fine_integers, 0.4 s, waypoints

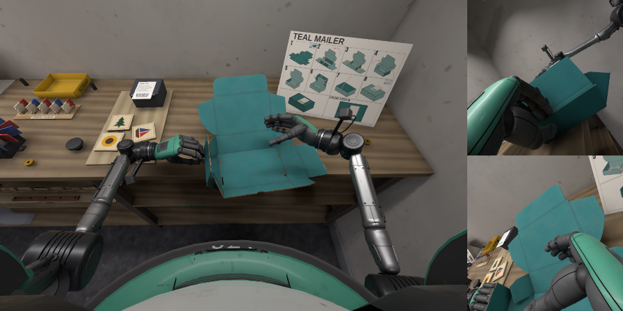R 468 -123 1006, -2 97 -24, 99 -1 -12, 92, tips 15 -7 125, 21 100 125, 4 100 125, -13 100 122, -27 98 105. L 420 109 917, 1 -79 -61, -1 61 -79, 14, tips 15 -32 124, 21 -61 125, 4 -62 125, -13 -62 122, -28 -64 110. Base. Head -1 55. Camera 79 -1 1438, 57 -1 -82, -2 -100 0
46790,-12319,100551,-14346,-12924,-9926,9172,1493,-682,12450,2089,9975,12521,403,10005,12523,-1252,10030,12174,-2741,9831,10547,41969,10863,91749,-180,28155,-13885,1445,1508,-3189,12410,2114,-6114,12500,403,-6153,12493,-1266,-6218,12164,-2791,-6446,10951,0,0,0,-198,9549

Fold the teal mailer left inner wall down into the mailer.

44159,-12378,100314,-13850,-13937,-11174,9173,1480,-584,12424,2083,9970,12523,411,9983,12523,-1247,9987,12165,-2775,9982,10423,41885,10882,91735,-176,28156,-13869,1431,1514,-3200,12410,2079,-6172,12465,403,-6170,12501,-1264,-6219,12166,-2773,-6523,10949,-31,12,-1,-200,9548
